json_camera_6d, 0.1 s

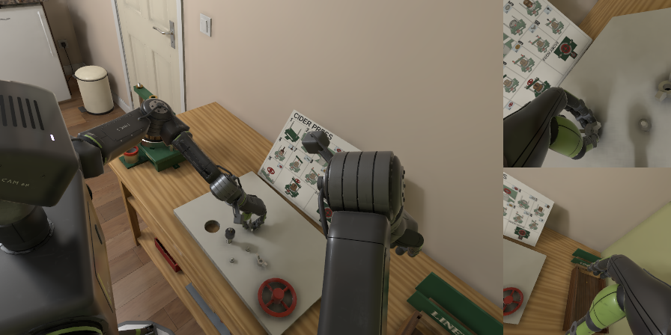R 175 128 477, -12 73 67, 90 -21 39, 96, tips 15 -12 123, 21 106 124, 4 106 125, -13 107 122, -28 104 102. L 1 195 1011, -12 73 68, -95 12 -30, 13, tips 15 -29 124, 23 -56 125, 7 -58 125, -10 -40 60, -21 -40 55. Base. Camera 856, 12 -73 -67
{"right": {"position": [0.175, 0.128, 0.477], "rotation": [-0.424, -0.648, 0.633, 0.897, -0.208, 0.389], "gripper": 0.096, "thumb": [0.015, -0.012, 0.123], "index": [0.021, 0.106, 0.124], "middle": [0.004, 0.106, 0.125], "ring": [-0.013, 0.107, 0.122], "little": [-0.028, 0.104, 0.102]}, "left": {"position": [0.001, 0.195, 1.011], "rotation": [0.299, 0.677, -0.673, -0.947, 0.121, -0.299], "gripper": 0.013, "thumb": [0.015, -0.029, 0.124], "index": [0.023, -0.056, 0.125], "middle": [0.007, -0.058, 0.125], "ring": [-0.010, -0.040, 0.060], "little": [-0.021, -0.040, 0.055]}, "base": [0.000, 0.000, 0.000]}

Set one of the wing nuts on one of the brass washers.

{"right": {"position": [0.175, 0.128, 0.478], "rotation": [-0.425, -0.647, 0.634, 0.897, -0.208, 0.389], "gripper": 0.096, "thumb": [0.015, -0.012, 0.123], "index": [0.021, 0.106, 0.124], "middle": [0.004, 0.106, 0.125], "ring": [-0.013, 0.107, 0.122], "little": [-0.028, 0.104, 0.102]}, "left": {"position": [0.001, 0.182, 1.002], "rotation": [0.299, 0.677, -0.673, -0.947, 0.121, -0.299], "gripper": 0.000, "thumb": [0.015, -0.041, 0.121], "index": [0.022, -0.050, 0.123], "middle": [0.005, -0.051, 0.122], "ring": [-0.010, -0.041, 0.058], "little": [-0.021, -0.040, 0.053]}, "base": [0.000, 0.000, 0.000]}
